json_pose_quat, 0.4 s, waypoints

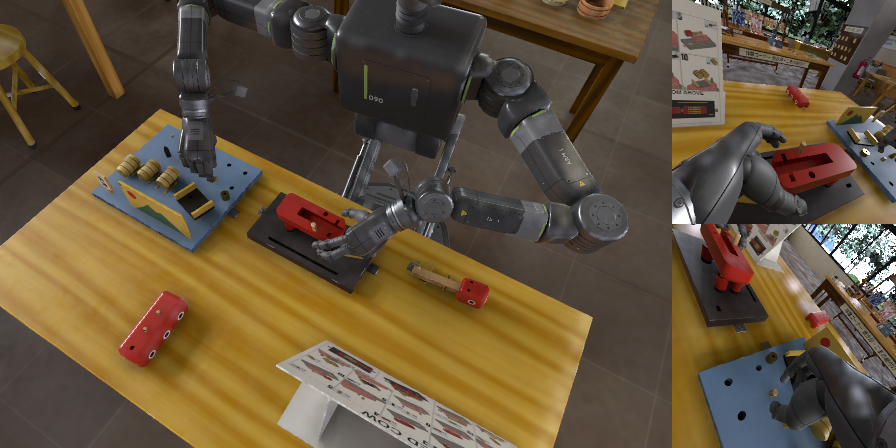R 370 -349 33, 0 0 -100, 90 43 0, 18, tips 15 24 124, 15 69 125, 6 44 74, -10 40 66, -21 39 60. L 429 -5 74, -15 -76 -63, -99 16 4, 86, tips 15 3 125, 24 -97 125, 6 -98 125, -10 -40 66, -21 -39 60. Base. Camera 916 205 900, -51 -21 -83, -40 91 1
{"right": {"position": [0.370, -0.349, 0.033], "rotation": [0.001, 0.532, 0.846, 0.000], "gripper": 0.018, "thumb": [0.015, 0.024, 0.124], "index": [0.015, 0.069, 0.125], "middle": [0.006, 0.044, 0.074], "ring": [-0.010, 0.040, 0.066], "little": [-0.021, 0.039, 0.060]}, "left": {"position": [0.429, -0.005, 0.074], "rotation": [0.339, 0.592, -0.683, 0.261], "gripper": 0.086, "thumb": [0.015, 0.003, 0.125], "index": [0.024, -0.097, 0.125], "middle": [0.006, -0.098, 0.125], "ring": [-0.010, -0.040, 0.066], "little": [-0.021, -0.039, 0.060]}, "base": [0.000, 0.000, 0.000]}

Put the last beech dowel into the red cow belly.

{"right": {"thumb": [0.015, 0.023, 0.124], "index": [0.015, 0.068, 0.125], "middle": [0.006, 0.044, 0.075], "little": [-0.021, 0.039, 0.059]}, "left": {"position": [0.429, -0.004, 0.067], "rotation": [0.348, 0.605, -0.668, 0.259], "gripper": 0.087, "thumb": [0.015, 0.004, 0.124], "index": [0.024, -0.098, 0.125]}}
